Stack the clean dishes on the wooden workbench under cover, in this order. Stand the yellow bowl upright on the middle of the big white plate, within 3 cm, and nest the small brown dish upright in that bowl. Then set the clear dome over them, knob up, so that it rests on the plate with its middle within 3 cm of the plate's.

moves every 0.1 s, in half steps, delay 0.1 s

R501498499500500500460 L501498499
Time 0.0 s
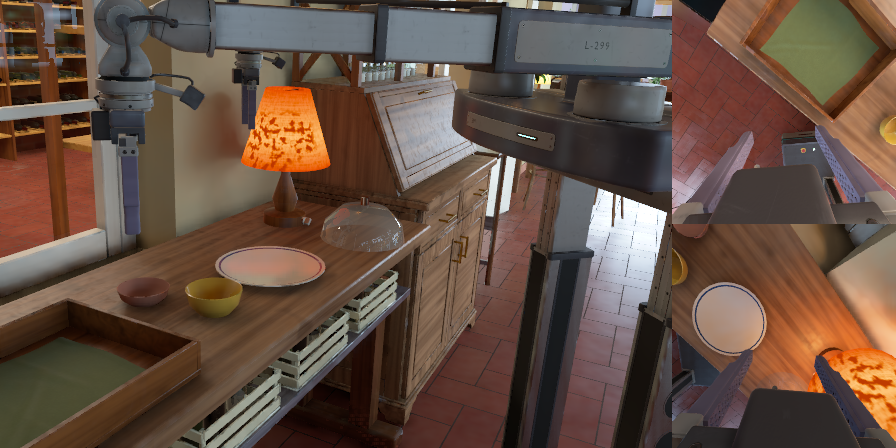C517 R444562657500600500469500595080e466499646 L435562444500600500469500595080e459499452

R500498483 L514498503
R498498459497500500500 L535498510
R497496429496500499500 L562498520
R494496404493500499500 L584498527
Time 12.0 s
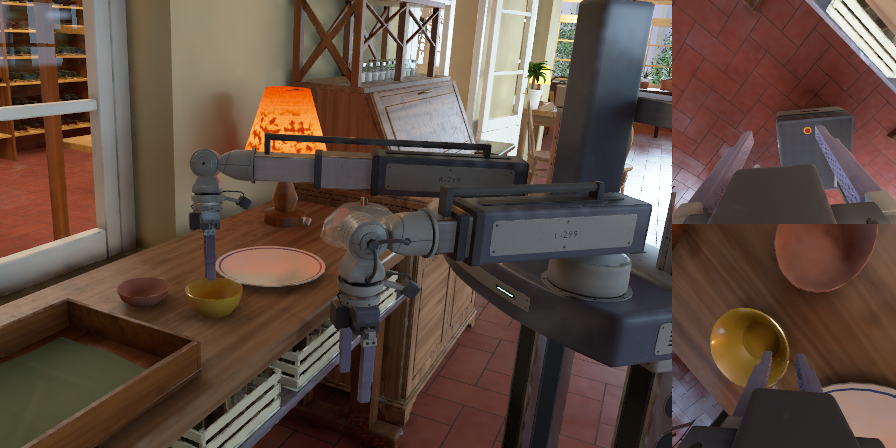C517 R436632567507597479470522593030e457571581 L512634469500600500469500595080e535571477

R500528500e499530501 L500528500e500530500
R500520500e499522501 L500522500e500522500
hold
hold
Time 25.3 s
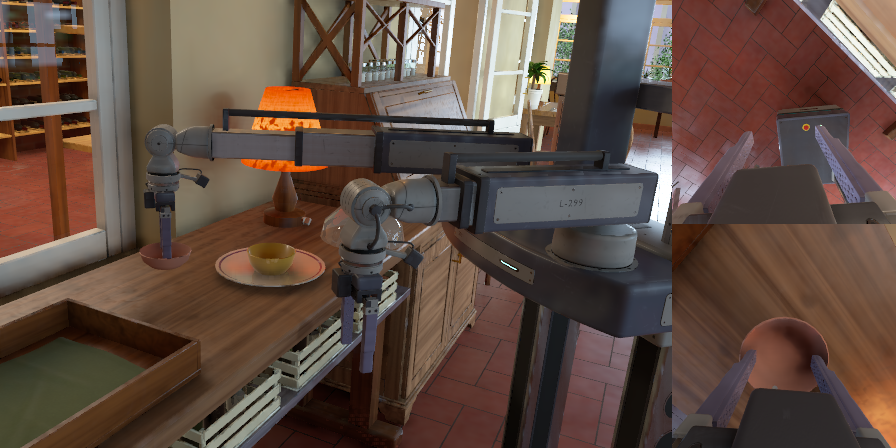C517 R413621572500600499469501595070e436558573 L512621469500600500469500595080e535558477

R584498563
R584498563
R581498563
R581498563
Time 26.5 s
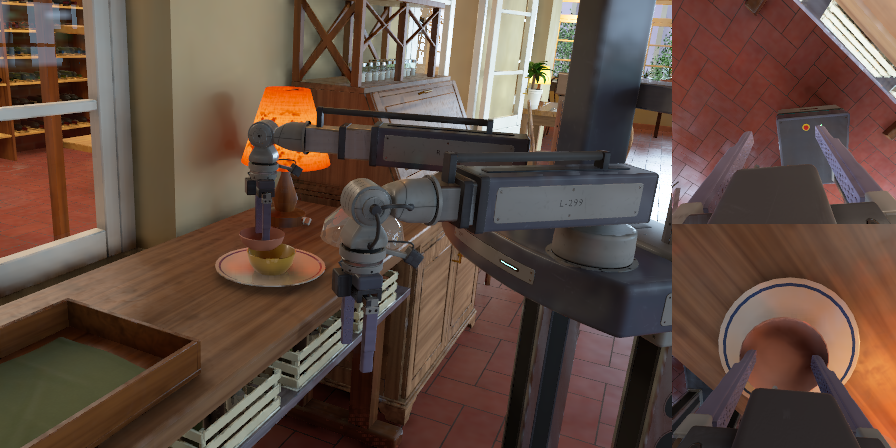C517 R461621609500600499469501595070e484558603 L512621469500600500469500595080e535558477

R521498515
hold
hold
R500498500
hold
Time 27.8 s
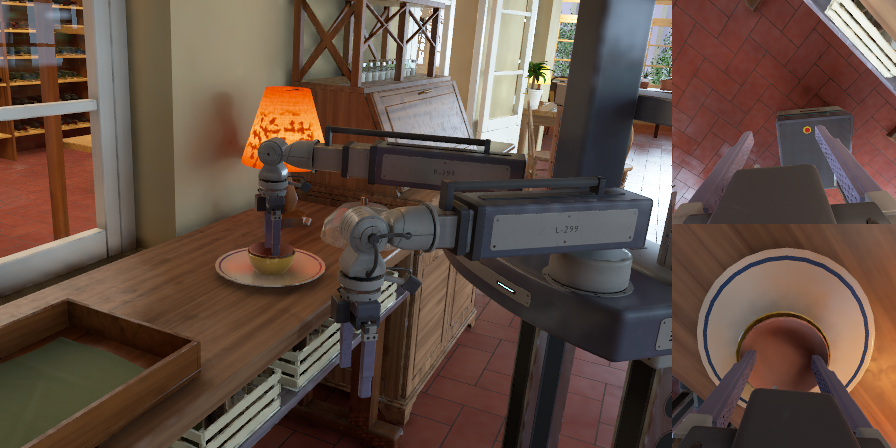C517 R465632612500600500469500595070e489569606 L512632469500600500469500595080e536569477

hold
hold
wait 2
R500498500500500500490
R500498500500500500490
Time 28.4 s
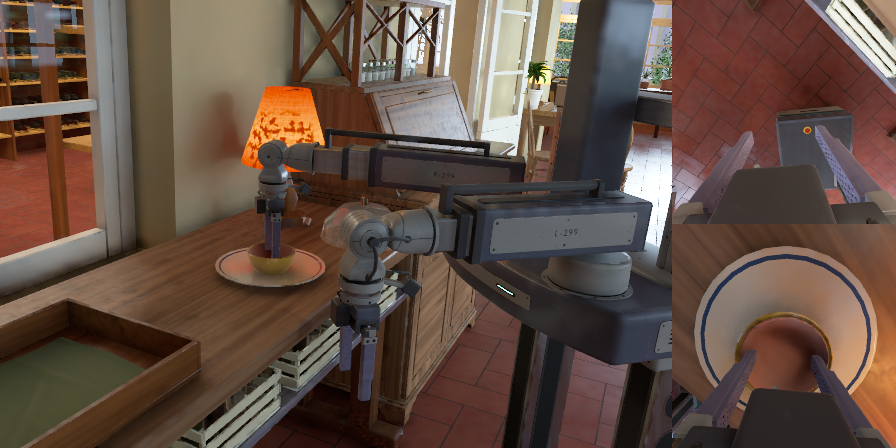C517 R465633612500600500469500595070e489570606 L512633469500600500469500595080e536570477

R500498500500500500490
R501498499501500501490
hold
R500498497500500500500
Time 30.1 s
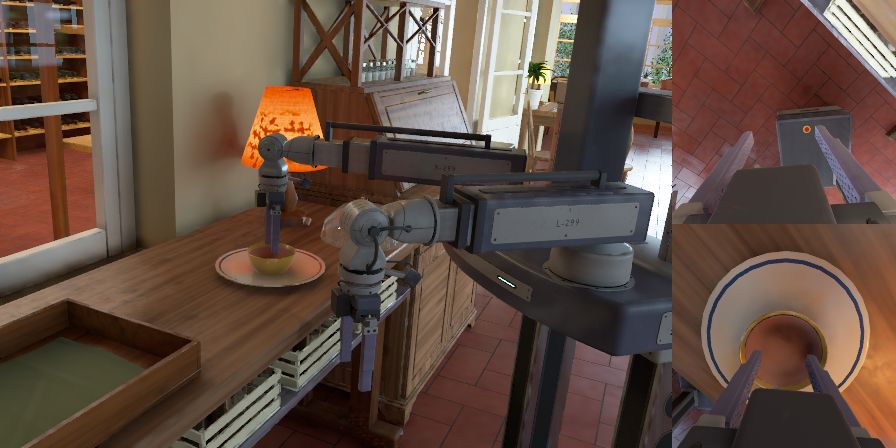C517 R465628612500600500469500595057e489565606 L512627469500600500469500595080e536565477

R501436499e501452499 L499436499e500452500
R500436497e501452499 L499436499e500452500
R499438499e500452500 L500438500e500452500
R500442500e500452500 L500442500e500452500
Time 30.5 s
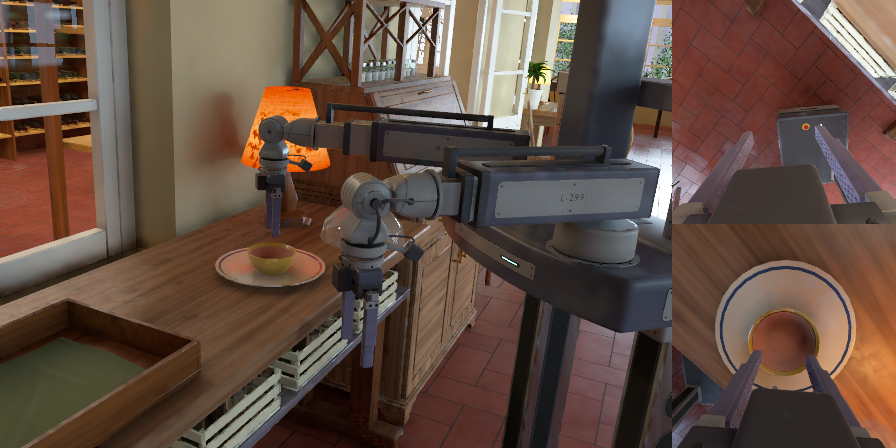C517 R465617612500600500469500595057e489555606 L512617469500600500469500595080e535555477

R500454500e501456501 L500454500e500456500
R500472500e501474501 L500472500e500474500
hold
hold
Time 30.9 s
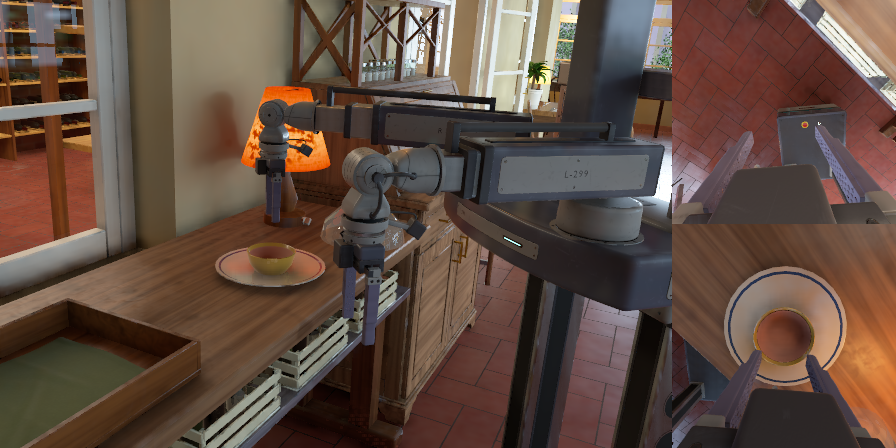C517 R465609612500600500469500595057e489546606 L512609469500600500469500595080e535546477

R516500518
R531498539
R551498565
R560498579
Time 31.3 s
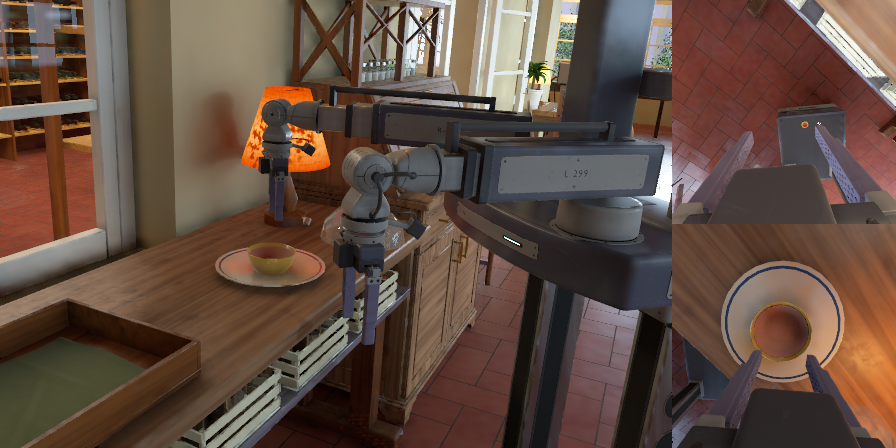C517 R468609615500600500469500595057e492546609 L512609469500600500469500595080e535546477

R567498589
R568498590
R568498590
R567498589
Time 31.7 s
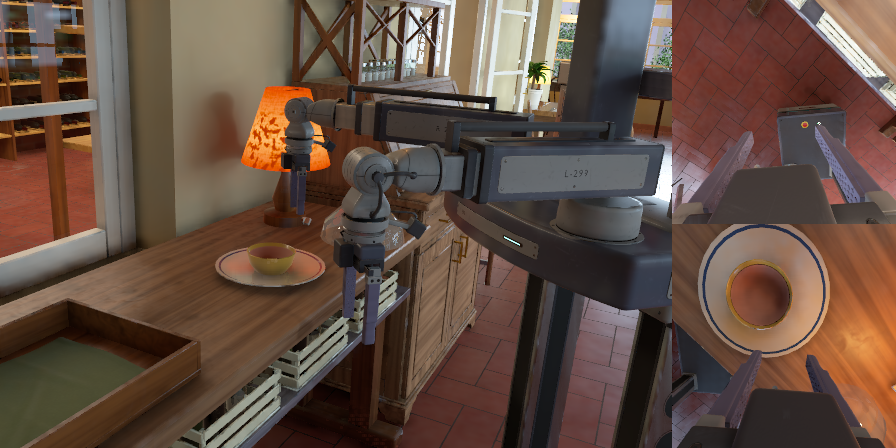C517 R480609632500600499469501595057e503546621 L512609469500600500469500595080e535546477

R567498589
R567498589
R568498590
R567498589
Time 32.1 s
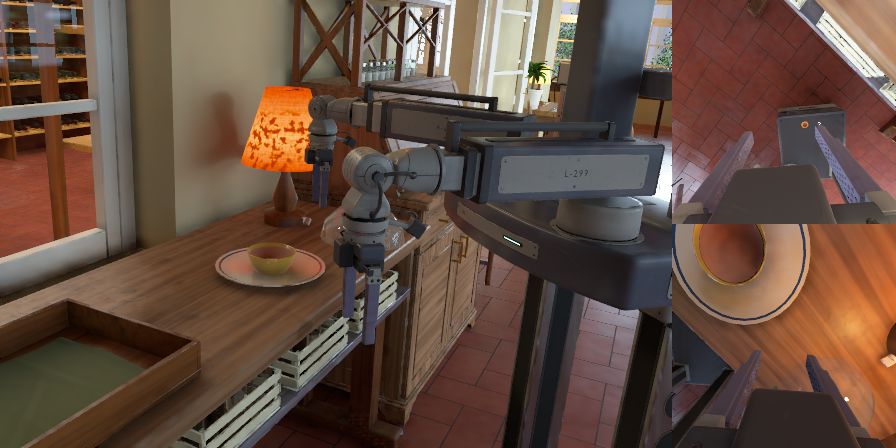C517 R494609650500600499469501595057e514546635 L512609469500600500469500595080e535546477

R568498590
R567498589
R567498589
R565498587
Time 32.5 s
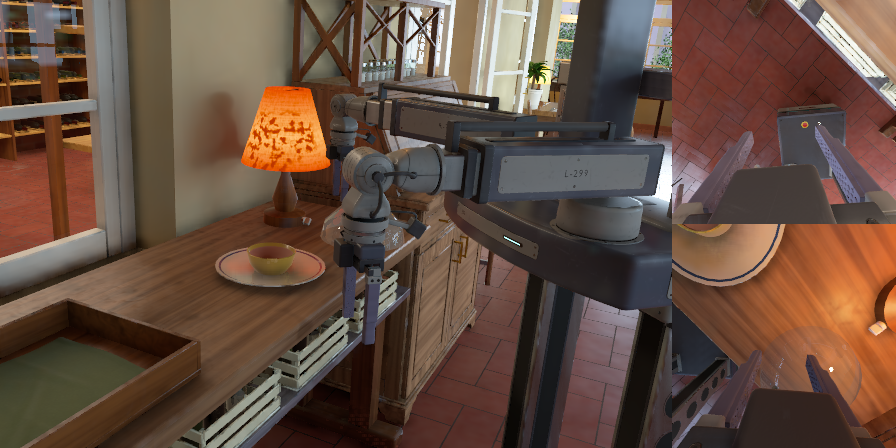C517 R507609668500600499469501595057e524546649 L512609469500600500469500595080e535546477

R562498582
R558498575
R545498559
R533498544
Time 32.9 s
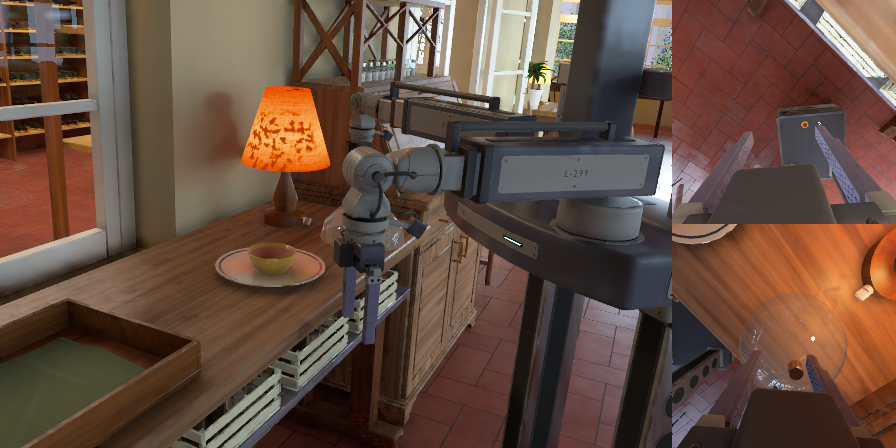C517 R520609684500600499469501595057e533546663 L512609469500600500469500595080e535546477

R517498523
hold
hold
hold
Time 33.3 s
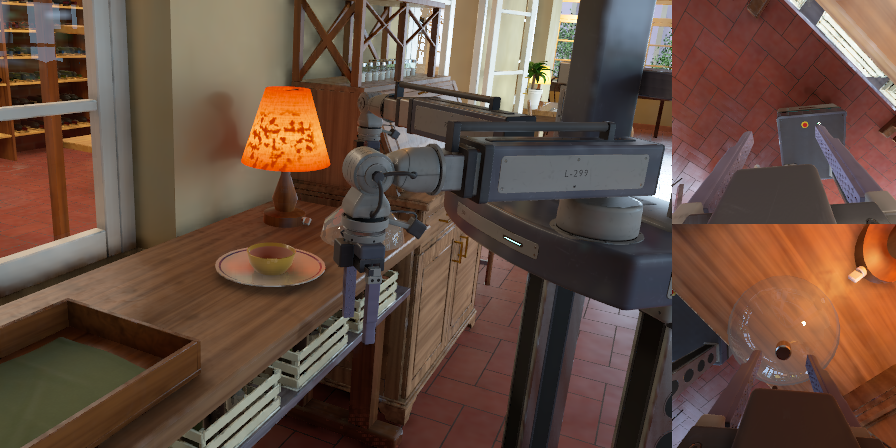C517 R524609690500600500469500595057e537546668 L512609469500600500469500595080e535546477

hold
hold
hold
R500498497
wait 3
R499504499 L500504497
R499516499e501518499 L500518497e500518500
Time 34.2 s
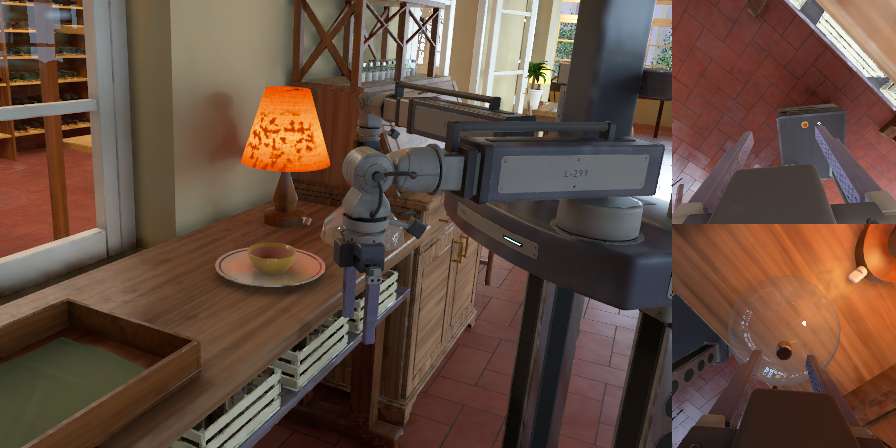C517 R524609690500600500469500595057e537546668 L512609469500600500469500595080e535546477

R499532499e501534499 L500534500e500534500
R501542499e501544499 L500544500e500544500
R501540499e501542499 L500542500e500542500
R501526499e501530499 L500528497e500530500
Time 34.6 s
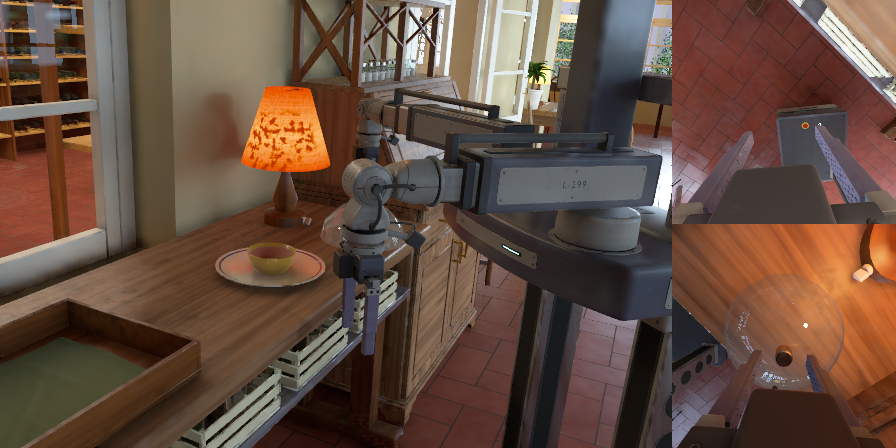C517 R524615690500600500469500595057e536552668 L512615469500600500469500595080e536552477

hold
hold
R499496499
hold
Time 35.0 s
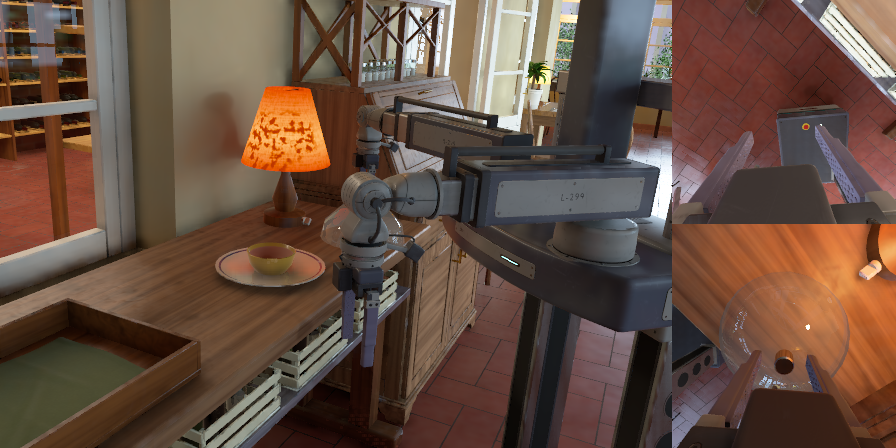C517 R524618690500600500469500595057e537556668 L512618469500600500469500595080e535556477

hold
R500498500500500500460
R500498500501500501460
R501498499501500501460
R500498497500500500500
hold
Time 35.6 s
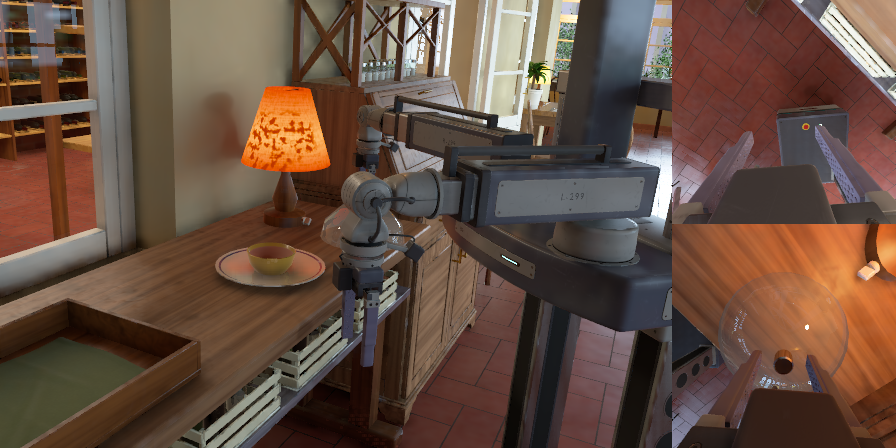C517 R524618690500600500469500595057e537556668 L512618469500600500469500595080e535556477

R499498499500500500460
R500498500500500500460
R500498500500500500467
hold
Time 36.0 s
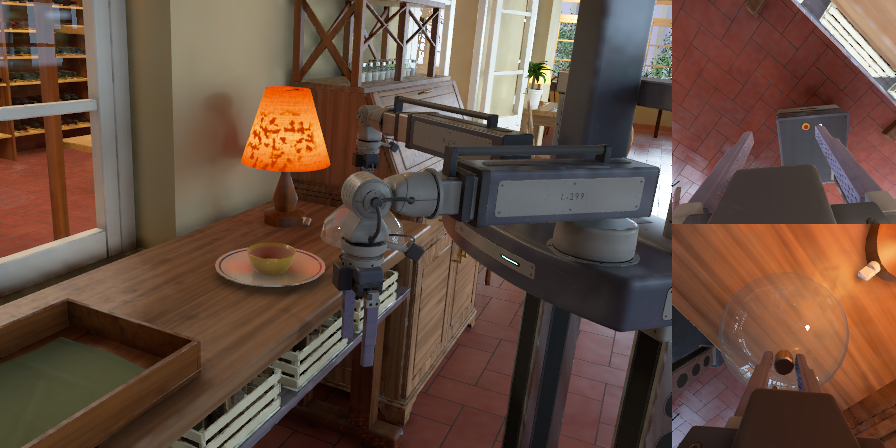C517 R524618690500600500469500595024e537556668 L512618469500600500469500595080e535556477

hold
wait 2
R500494497 L500496500
R500484497e500486500 L500484500e500486500
R500466497e500468500 L499466499e500468500
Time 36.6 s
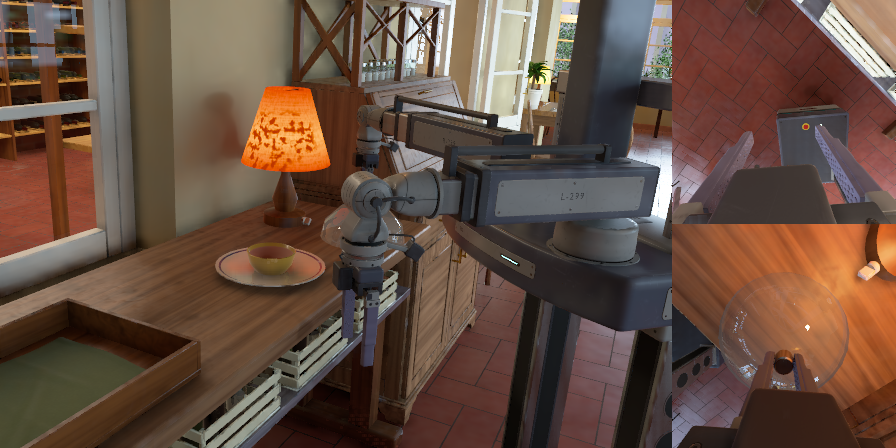C517 R524618690500600500469500595023e537555668 L512618469500600500469500595080e536555477

R500448500e500456500 L500450497e500456500
R500436500e500450500 L500440497e500450500
R501434499e500452500 L501438499e500452500
R500434497e501452499 L500436500e500452500
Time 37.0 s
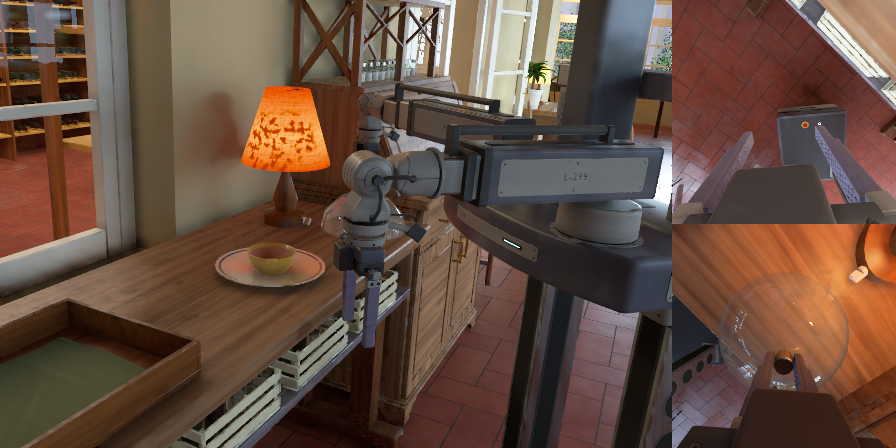C517 R524609690500600500469500595023e537548668 L512609469500600500469500595080e535548477

R500440497e500452500 L499442499e500452500
R499452499e500456500 L500456497e500456500
L500474497
hold
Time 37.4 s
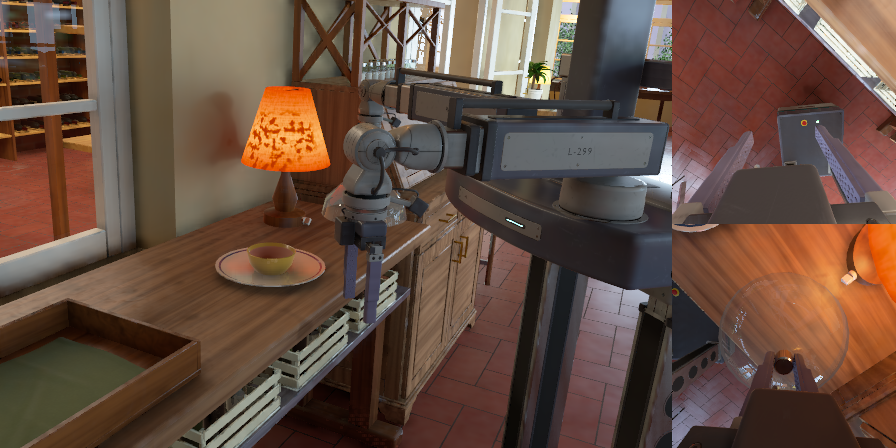C517 R524600690500600500469500595023e537538668 L512600469500600500469500595080e535538477

hold
R487498479
R472496458
R452496432
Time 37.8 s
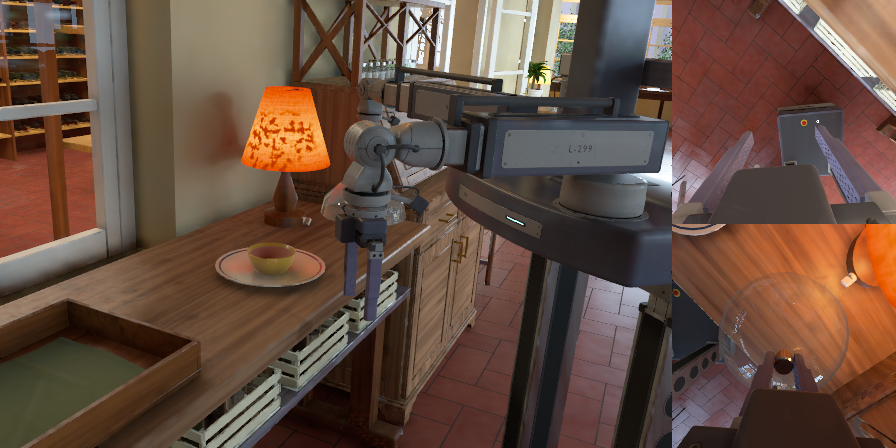C517 R523600688500600500469500595023e536537667 L512600469500600500469500595080e535537477

R438496418
R430496408
R430496408
R432496410
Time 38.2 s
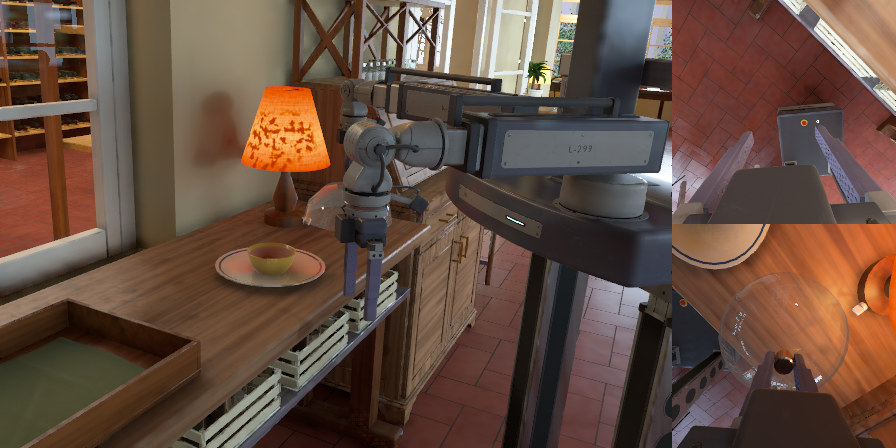C517 R510600672500600500469500595023e528537654 L512600469500600500469500595080e535537477

R433496411
R432496410
R432496410
R432496410
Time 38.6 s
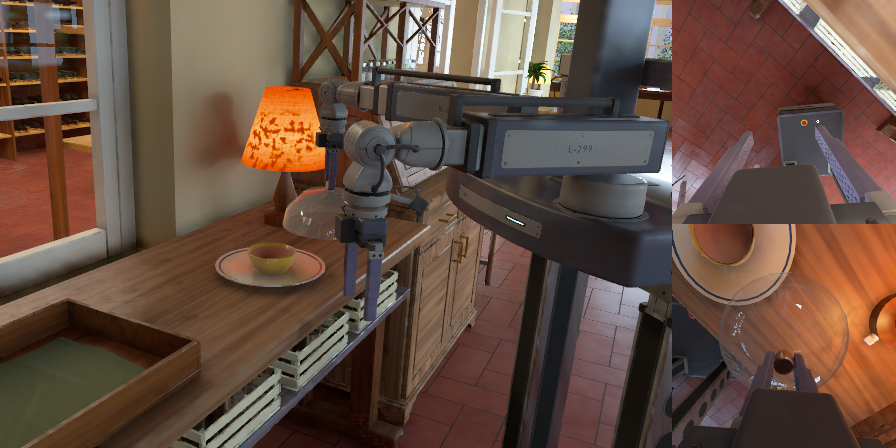C517 R497600654500600500469500595023e518537640 L512600469500600500469500595080e535537477

R432496410
R432496410
R432496410
R432496410
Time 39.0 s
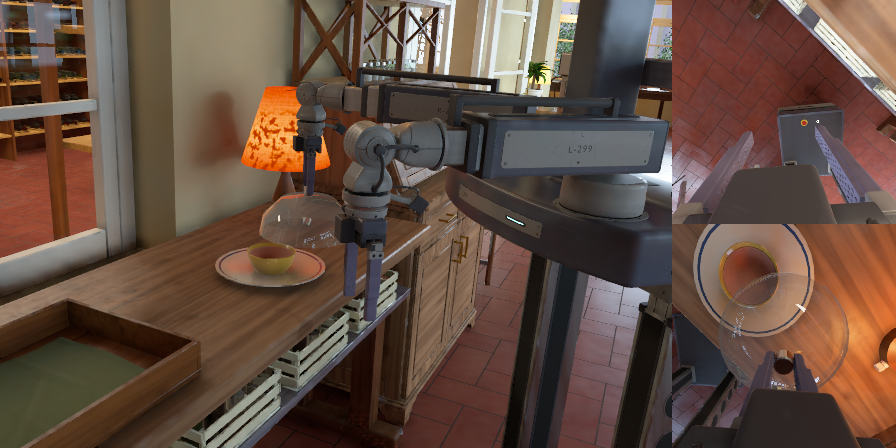C517 R483600637500600500469500595023e507537626 L512600469500600500469500595080e535537477

R433496411
R438496415
R442496422
R456496439
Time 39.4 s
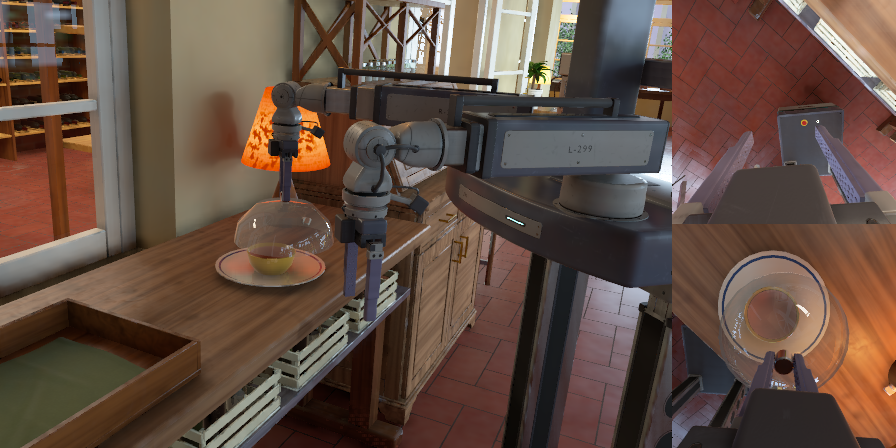C517 R470600619500600500469500595023e495537613 L512600469500600500469500595080e535537477

R467496456
R483496477
hold
hold
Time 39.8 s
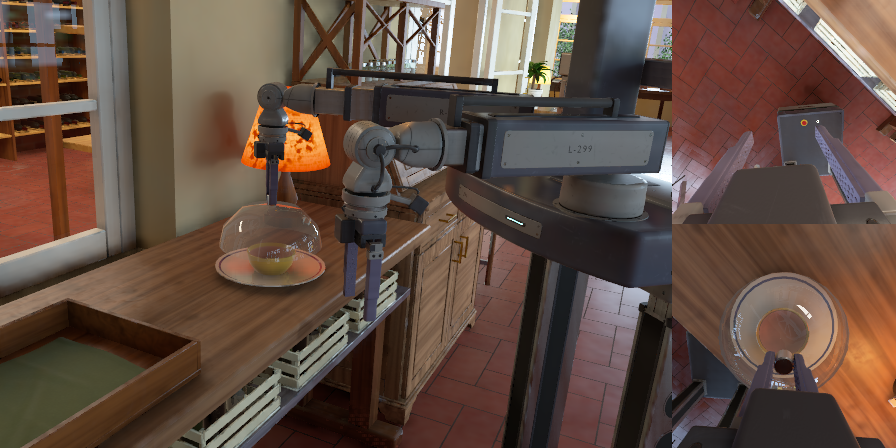C517 R464600612500600500469500595023e489537606 L512600469500600500469500595080e535537477

hold
R501502499 L500504500
R501514499e500518500 L500516500e500518500
R501532499e500534500 L500534500e500534500
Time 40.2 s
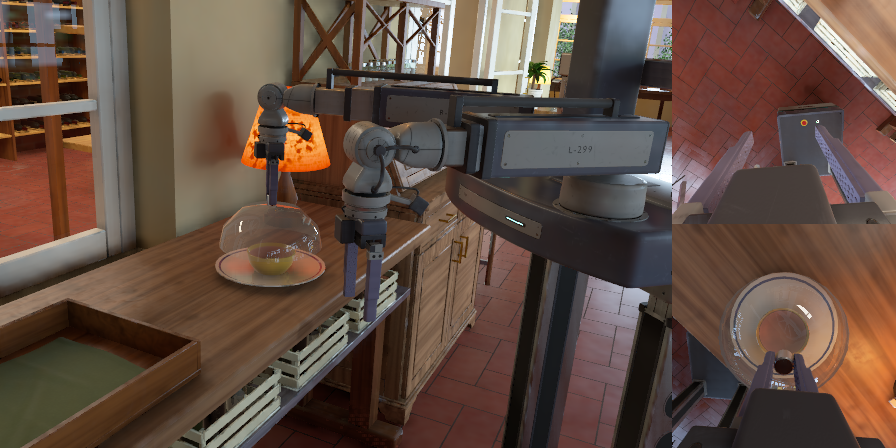C517 R464600612500600500469500595023e489537606 L512600469500600500469500595080e535537477

R500546500e500546500 L501550499e500546500
R500552500e500550500 L501556499e500550500
R500548500e500550500 L501552499e500550500
R501536499e500540500 L500538500e500540500
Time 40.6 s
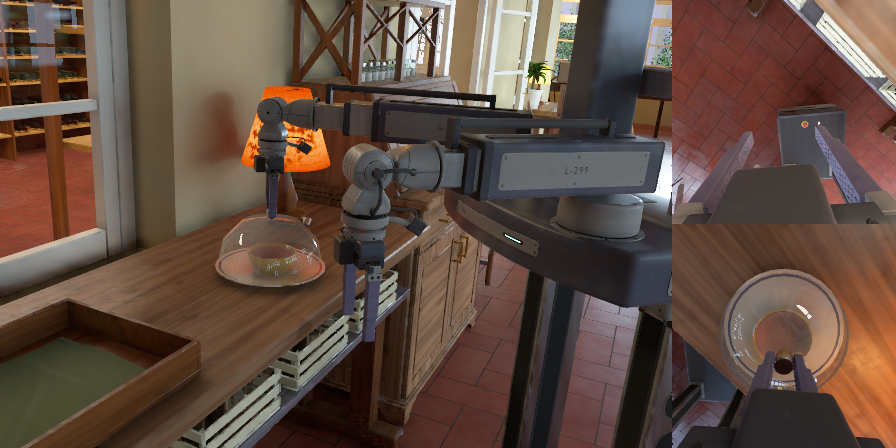C517 R464609612500600500469500595023e489545606 L512609469500600500469500595080e535545477

R501518499e500522500 L500520500e500522500
hold
hold
hold
R500498500500500500531
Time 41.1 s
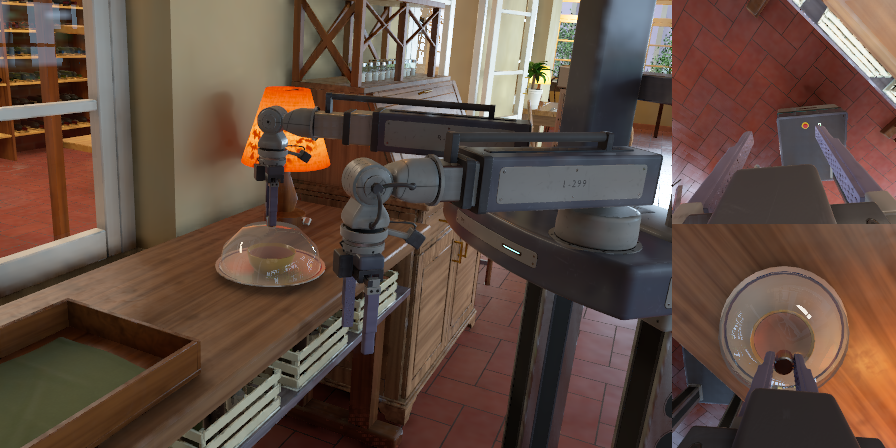C517 R464613612500600500469500595023e489550606 L512613469500600500469500595080e535550477

hold
hold
hold
hold
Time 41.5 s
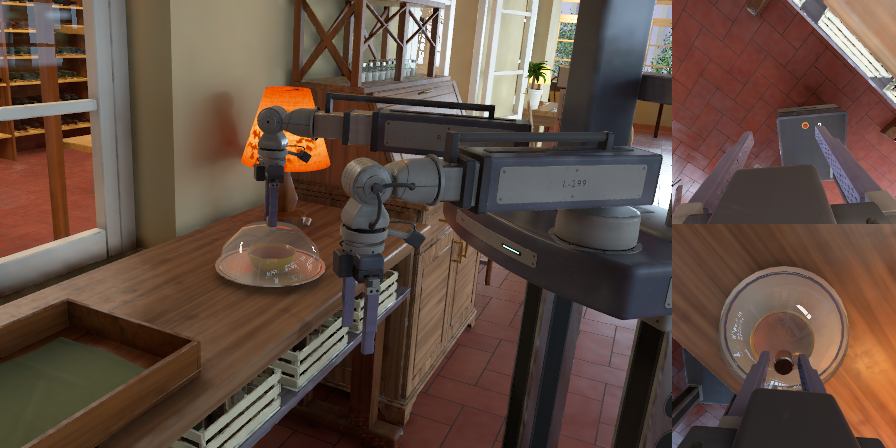C517 R464613612500600500469500595040e489550606 L512613469500600500469500595080e535550477

hold
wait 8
R501494501 L501496499
R501484501e500486500 L501484499e500486500
R501468499e500470500 L500468500e500470500
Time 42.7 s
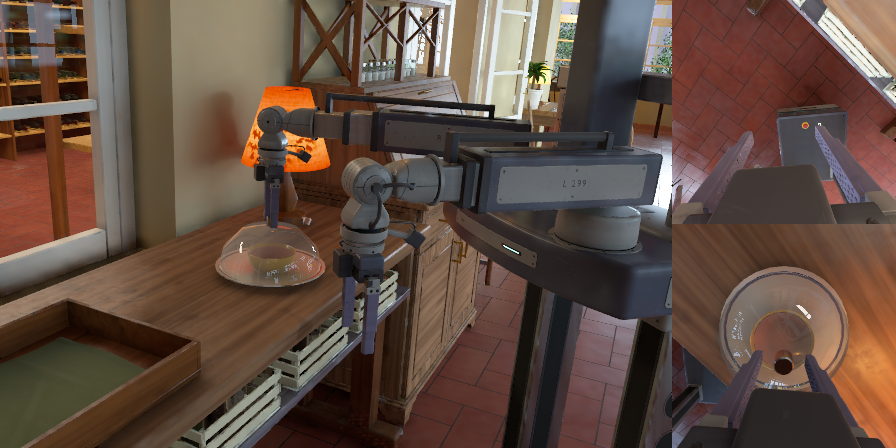C517 R464613612500600500469500595054e489550606 L512613469500600500469500595080e535550477

R501452499e499458499 L500452500e500458500
R501440499e500452500 L500440500e500452500
R500434500e500452500 L501436499e500452500
R500436500e497452500 L500436500e500452500
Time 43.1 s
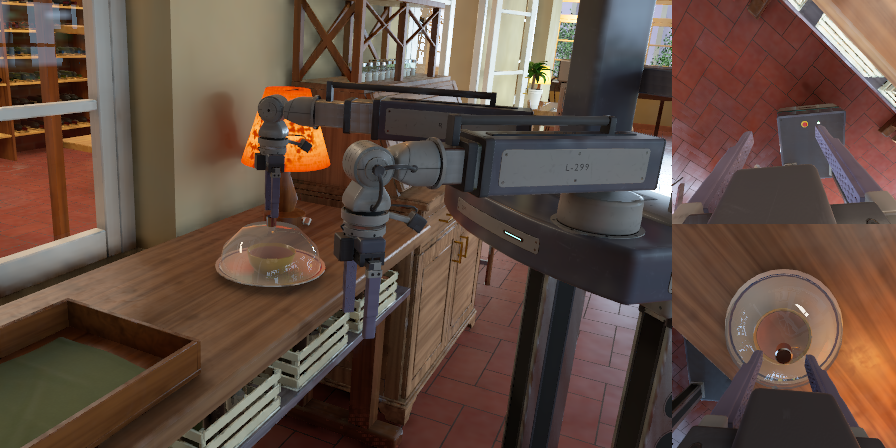C517 R464605612500600500469500595054e489543606 L512605469500600500469500595080e535543477

R500436500e499452499 L500436500e500452500
R500436500e500452500 L500436500e500452500
R500438500e499452499 L501438499e500452500
R500438500e499452499 L501438499e500452500
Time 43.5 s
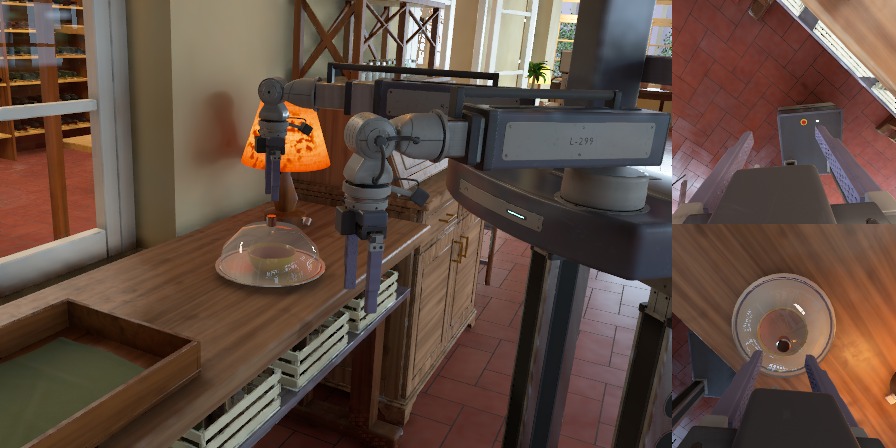C517 R464595612500600500469500595054e489533606 L512595469500600500469500595080e535533477

R501446499e499452499 L500446500e500452500
R501460499e499462499 L500460500e500462500
hold
hold
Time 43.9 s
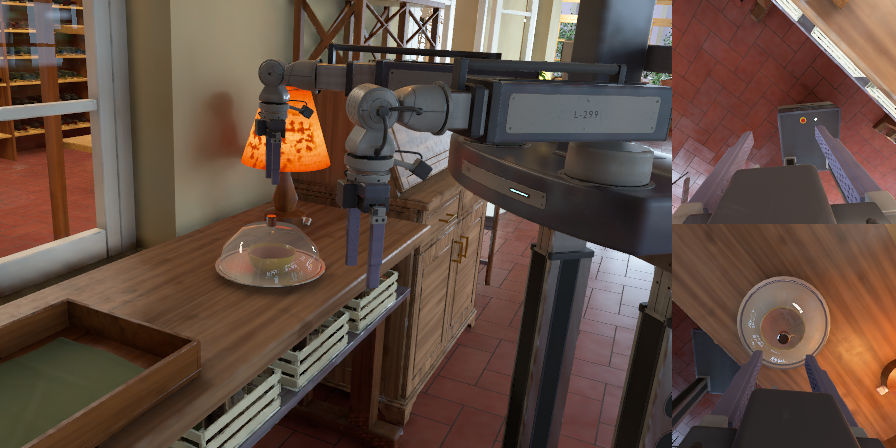C517 R464586612500600500469500595054e489523606 L512586469500600500469500595080e536523477

hold
hold
hold
hold
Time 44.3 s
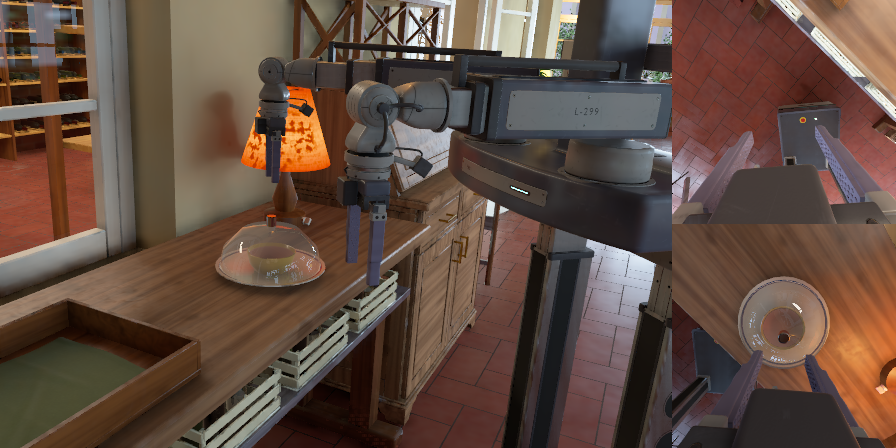C517 R464586612500600500469500595054e489523606 L512586469500600500469500595080e536523477

hold
hold
hold
hold
